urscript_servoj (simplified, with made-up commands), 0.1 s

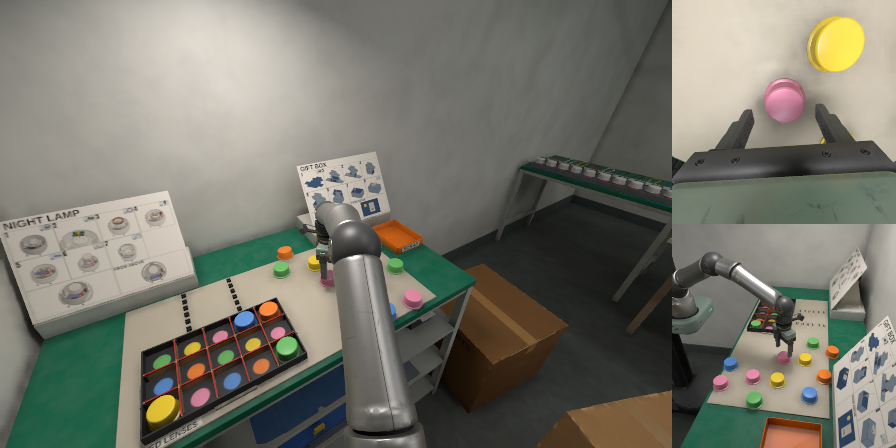R joints 26 56 6 58 -5 66 -65, 666 -263 72, 0 0 -100, 70 -71 0, 80. Torso joints 474. Base. Camera 9 103 708, 73 -45 -52, -52 -85 0
servoj([0.4470, 0.9722, 0.1018, 1.0208, -0.0917, 1.1517, -1.1321])
rq_move(71)
set_torso([0.474])
set_base([0.000, 0.000, 0.0000])

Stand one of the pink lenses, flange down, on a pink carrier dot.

servoj([0.4459, 0.9766, 0.1013, 1.0203, -0.0922, 1.1467, -1.1307])
